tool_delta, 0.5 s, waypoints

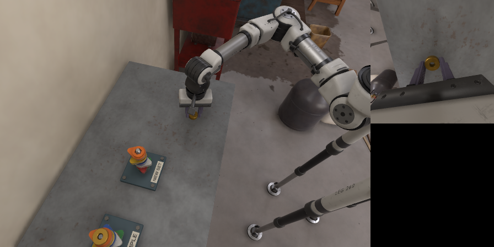R 57 669 477, 0 100 0, -100 0 -4, 35. Base. Camera 753, 3 84 54, 100 -4 0

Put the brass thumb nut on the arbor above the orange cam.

R593593413500500432465 B500500500
